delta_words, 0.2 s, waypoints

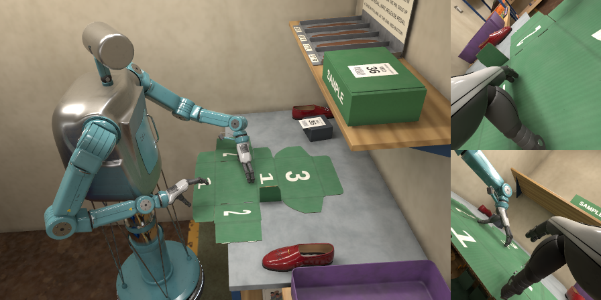R -196 980 1044, 62 71 34, 63 -71 33, 96, tips 15 -12 123, 21 104 125, 4 106 126. L 1 1050 1238, 0 100 -1, -27 1 96, 96, tips 15 36 106, 21 -130 107, 4 -130 108. Base. Camera 1901, -5 60 80, 100 8 0

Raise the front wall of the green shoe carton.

R left 26 down 31 away 9 tipaway 4 ccw 2 tipright 7t500500500i500502500m500500500 L down 8 near 1 tipaway 0t500500500m500500500 B500500500
